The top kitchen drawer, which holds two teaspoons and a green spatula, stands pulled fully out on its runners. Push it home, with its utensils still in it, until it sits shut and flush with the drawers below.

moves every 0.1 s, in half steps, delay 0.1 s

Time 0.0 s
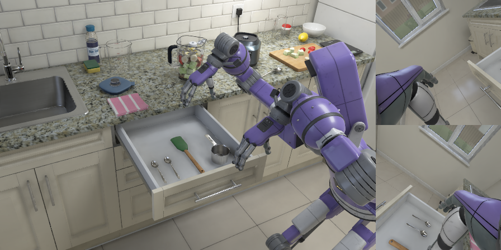C535 R520664535500600500411500454096t515488623i521606624m504606625r487607622e575669585 L557664454500600500589500546096t515512623i521394624m504394625r487393622e606630396

hold
R503504493 L502500496
R508512483 L505498489
R515528465 L509496482
R525544444502500499500 L515494473
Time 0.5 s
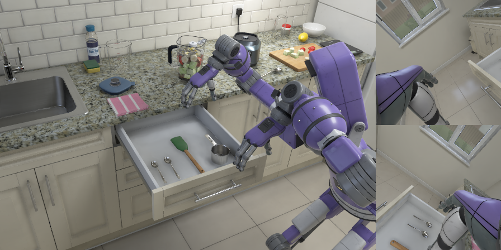C535 R522667531500600500411500454096t515488623i521606624m504606625r487607622e575670585 L558663452500600500589500546096t515512623i521394624m504394625r487393622e607630394

R533554427506502498500 L520492462
R538558416508504497500 L525490454
R540560413509504496500 L525490452
R540560413511504495500 L525490452
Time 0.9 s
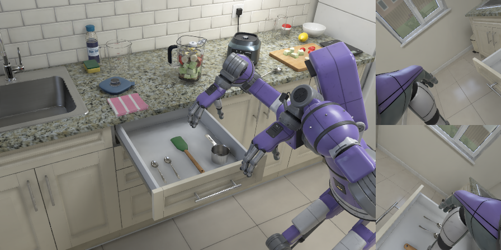C535 R530679514502600506410505456096t515488623i521606624m504606625r487607622e573666584 L563661443500600500589500546096t515512623i521394624m504394625r487393622e613631386

R540558410513504494500 L525490452
R544556408513506494500 L525490452
R543556410513506494500e458404424 L521494459e534504472
R543556410513506494500 L517494469
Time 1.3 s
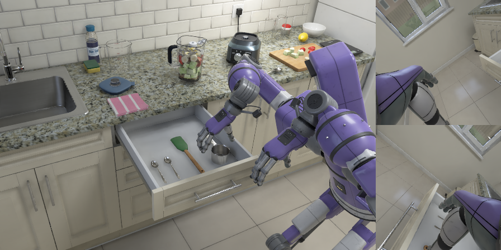C535 R539692495507598517409513461096t515488623i521606624m504606625r487607622e566645572 L568660433500600500589500546096t515512623i521394624m504394625r487393622e620633379

R541560411513506494500 L511496478
R541566411513506494500 L507496486
R537574422513504494500
R531586435511504495500e447500376
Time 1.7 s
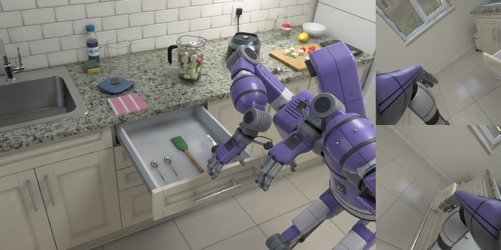C535 R547706477512595528408521467096t515488623i521606624m504606625r487607622e556630544 L570659430500600500589500546096t515512623i521394624m504394625r487393622e623634376

R522596451508504494500e435554401
R514604467507504496500e432590425
R506600484505502497500e444600453
R500584500502502499500e462594483 L500500500
